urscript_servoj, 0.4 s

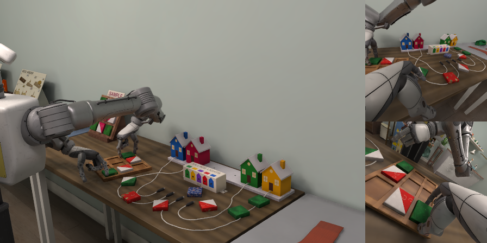R joints 84 36 -107 53 -34 82 54, 636 -121 32, -1 0 -100, -80 60 1, 35, tips 13 16 134, 17 86 136, 7 48 68, -12 47 60. L joints 50 15 -63 128 -149 76 -91, 298 -198 71, -31 -54 -78, -88 47 3, 52, tips 11 -5 134, 17 -98 135, 7 -47 80, -11 -43 71. Torso joints 660. Base. Camera -885 -1223 745, 85 44 -29, 45 -89 -5
servoj([1.4610, 0.6352, -1.8597, 0.9257, -0.5922, 1.4354, 0.9427]) # right
rq_move(169) # right
set_thumb([0.013, 0.016, 0.134]) # right
set_index([0.017, 0.086, 0.136]) # right
set_middle([0.007, 0.048, 0.068]) # right
set_ring([-0.012, 0.047, 0.060]) # right
servoj([0.8720, 0.2679, -1.1026, 2.2399, -2.6056, 1.3286, -1.5801]) # left
rq_move(128) # left
set_thumb([0.011, -0.005, 0.134]) # left
set_index([0.017, -0.098, 0.135]) # left
set_middle([0.007, -0.047, 0.080]) # left
set_ring([-0.011, -0.043, 0.071]) # left
set_torso([0.660])
set_base([0.000, 0.000, 0.0000])

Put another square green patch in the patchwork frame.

servoj([1.4650, 0.6383, -1.8581, 0.9312, -0.5918, 1.4368, 0.9465]) # right
rq_move(154) # right
set_thumb([0.012, 0.011, 0.134]) # right
set_index([0.017, 0.091, 0.136]) # right
set_middle([0.007, 0.048, 0.070]) # right
set_ring([-0.012, 0.046, 0.062]) # right
servoj([0.8919, 0.2308, -1.0982, 2.2158, -2.6045, 1.3451, -1.5726]) # left
rq_move(127) # left
set_ring([-0.011, -0.043, 0.070]) # left
set_base([0.000, 0.000, 0.0002])
